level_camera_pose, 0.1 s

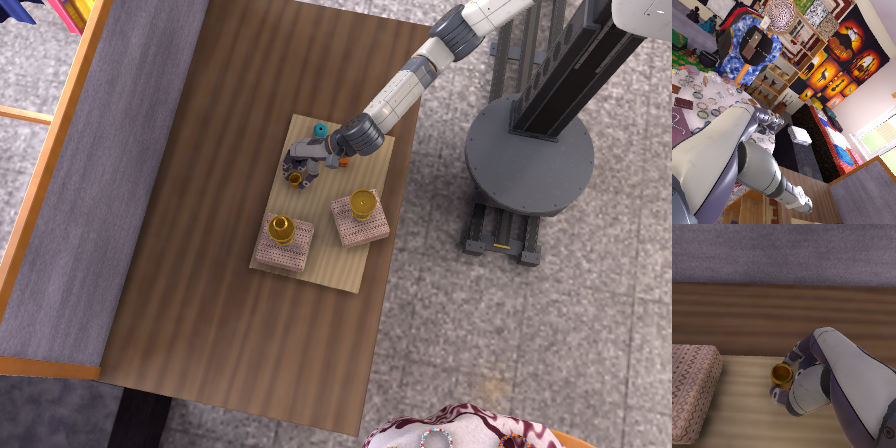R -73 1370 482, -28 84 -47, -86 0 51, 11, tips 15 29 124, 15 66 125, 6 44 66, -10 40 59, -21 40 53. L 621 857 243, -98 20 -6, -6 2 100, 96, tips 15 12 123, 21 -106 124, 4 -106 125, -13 -107 122, -28 -104 102. Camera 1409, 2 96 26, 100 -2 0
R482842370472584453414500551011t500500500i500500500m500500500r500500500l500500500 L655714311402520494494502600096t500500500i500500500m500500500r500500500l500500500

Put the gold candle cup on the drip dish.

R484839371473584452413500549000t502520493i503480493m500500499r500501499l500500499
